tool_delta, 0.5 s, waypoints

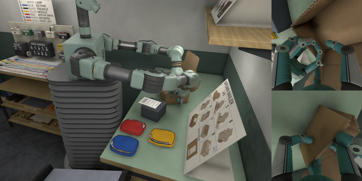R 274 597 974, -8 82 56, -13 -57 81, 10, tips 0 -20 131, 6 7 134, -5 8 134. L 270 556 991, 5 93 -35, -12 36 93, 88, tips 0 38 149, 51 -29 150, -53 -27 149. Base. Camera 645, 0 49 87, 100 -1 0

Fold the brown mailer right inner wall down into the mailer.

R499495500499500501490t500503500i495493495m504493496 L499508502498500499547t500535498i515491496m488489497 B500500500
